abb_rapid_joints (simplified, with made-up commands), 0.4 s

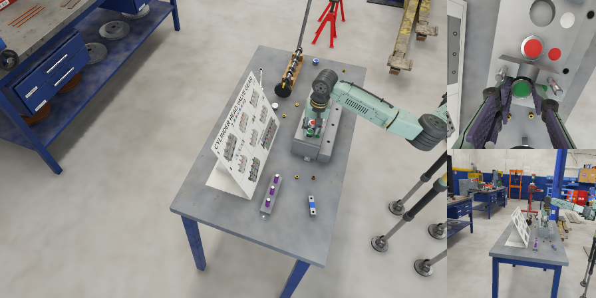R joints -84 106 82 78 -104 -100 64, 647 397 129, 0 0 -100, -87 -50 0, 29. Torso joints 601. Base. Camera 407 1252 1107, 38 -47 -80, -80 -60 -3
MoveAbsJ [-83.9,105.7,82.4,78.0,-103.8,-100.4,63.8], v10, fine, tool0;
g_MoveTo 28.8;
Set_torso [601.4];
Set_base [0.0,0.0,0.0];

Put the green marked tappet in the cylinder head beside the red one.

MoveAbsJ [-84.1,105.1,82.5,78.6,-103.3,-99.9,63.5], v20, fine, tool0;
g_MoveTo 19.3;
